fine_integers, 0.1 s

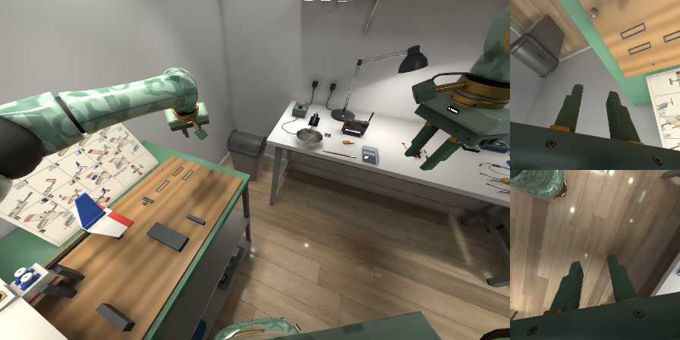R 366 -393 322, 0 0 -100, 100 0 0, 32. L 677 131 228, 48 14 -86, -27 96 0, 31. Base. Head -8 46. Camera 152 -13 562, 69 -9 -72, -14 -99 0
36644,-39319,32235,-22167,-22223,15,3193,67662,13105,22830,-3536,25940,973,3084,0,0,0,-1384,8054

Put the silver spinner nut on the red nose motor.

36551,-39161,32323,-22183,-22239,33,3193,67571,13258,22882,-3540,25926,937,3084,588,-503,-207,-1377,8062
